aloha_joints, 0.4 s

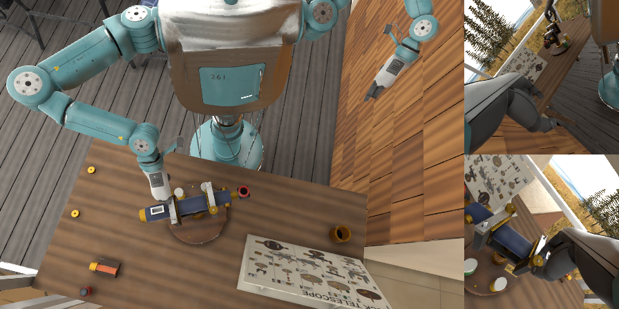R joints 99 61 -113 130 43 -64 81, 434 -228 232, -1 0 -100, 100 6 -1, 11, tips 14 29 124, 16 64 125, 6 45 63. L joints 66 141 -84 129 138 -50 -73, 171 459 305, 0 0 -100, -77 64 0, 33, tips 15 -14 124, 15 -80 125, 6 -44 74. Torso joints 400. Base. Camera 646 -71 1122, -34 6 -94, 10 99 2
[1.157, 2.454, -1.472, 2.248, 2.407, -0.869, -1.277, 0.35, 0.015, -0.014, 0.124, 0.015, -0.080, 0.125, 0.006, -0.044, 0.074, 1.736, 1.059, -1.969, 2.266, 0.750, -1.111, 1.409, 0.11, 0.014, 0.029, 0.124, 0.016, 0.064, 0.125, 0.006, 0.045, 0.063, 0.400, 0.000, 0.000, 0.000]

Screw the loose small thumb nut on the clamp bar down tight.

[1.156, 2.448, -1.478, 2.246, 2.405, -0.864, -1.277, 0.35, 0.015, -0.014, 0.124, 0.016, -0.080, 0.125, 0.006, -0.044, 0.074, 1.625, 0.732, -1.826, 2.126, 0.941, -1.775, 2.273, 0.00, 0.018, 0.045, 0.119, 0.018, 0.048, 0.120, 0.006, 0.045, 0.063, 0.402, 0.000, 0.000, 0.000]
